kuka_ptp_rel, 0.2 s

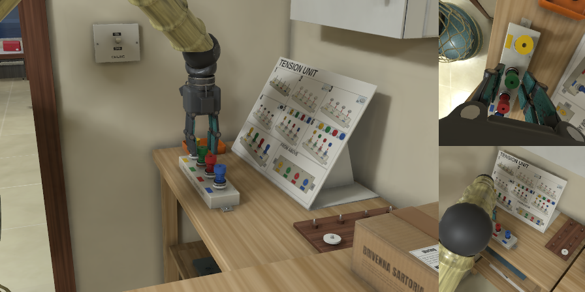R joints 138 -9 52 94 -33 -56 136, 604 267 50, 0 0 -100, 93 37 0, 39. Torso joints 491. Camera 700 -866 443, -5 94 -33, 100 5 0

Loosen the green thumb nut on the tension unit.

PTP_REL {A1 -0.05, A2 -0.04, A3 -0.03, A4 -0.01, A5 0.02, A6 0.01, A7 -0.02}
GRIP(0.0)
